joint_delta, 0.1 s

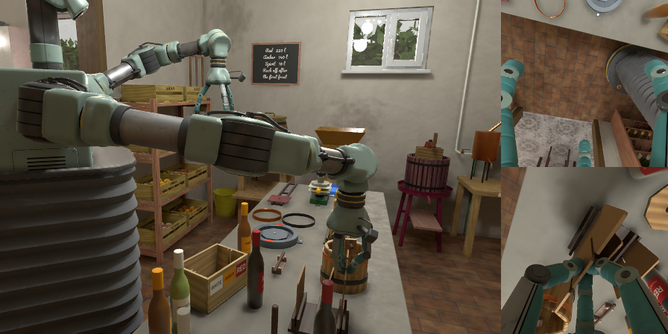R joints 82 40 -96 55 -116 92 30, 611 -391 154, 0 0 -100, -74 68 0, 0, tips 0 -9 146, 5 4 146, -5 4 145. L joints 122 39 -106 77 -111 125 -98, 540 285 474, 0 0 -100, 0 -100 0, 142, tips 0 82 147, 71 -41 147, -71 -41 147. Torso joints 411. Base. Camera 124 -932 536, 40 89 -22, 91 -41 2

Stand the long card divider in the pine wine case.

R577522483552492576512527t500524484i473483475m526484478 B500500500
